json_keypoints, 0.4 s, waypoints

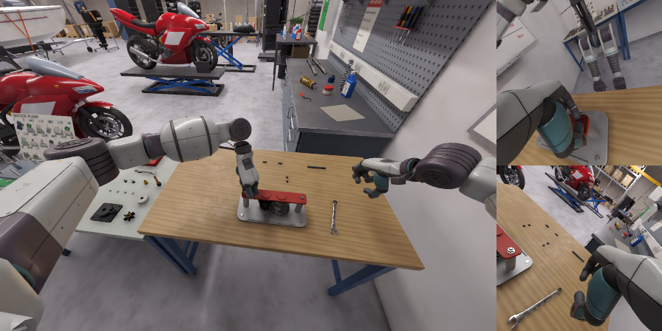R 593 -365 179, 0 -1 -100, 96 26 0, 13, tips 24 34 133, 26 82 136, 8 54 93. L 566 67 116, 0 0 -100, 84 55 0, 0, tips 24 -42 133, 27 -71 135, 9 -54 92. Base. Camera 156 10 671, 71 9 -70, 12 -99 0
{"right": {"points": [592.9, -363.6, 299.1, 576.9, -369.0, 179.2, 608.9, -360.2, 179.1], "thumb": [23.8, 34.4, 133.1], "index": [25.7, 81.7, 135.6], "middle": [8.5, 54.2, 92.9]}, "left": {"points": [565.6, 66.9, 236.1, 574.4, 72.7, 116.1, 557.7, 61.7, 116.0], "thumb": [24.3, -42.5, 132.9], "index": [27.1, -70.6, 135.1], "middle": [8.8, -54.1, 92.3]}, "base": [0.0, 0.0, 0.000]}

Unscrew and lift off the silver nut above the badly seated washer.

{"right": {"points": [593.2, -363.5, 299.0, 577.0, -369.1, 179.0, 609.5, -360.2, 179.0], "thumb": [24.1, 34.1, 133.4], "index": [26.9, 83.3, 135.7], "middle": [8.2, 54.2, 92.6]}, "left": {"points": [567.0, 68.0, 236.1, 572.5, 76.4, 116.2, 562.6, 59.0, 116.1], "thumb": [24.8, -51.8, 129.0], "index": [29.1, -62.7, 131.1], "middle": [8.8, -53.3, 85.3]}, "base": [0.0, -0.1, 0.000]}
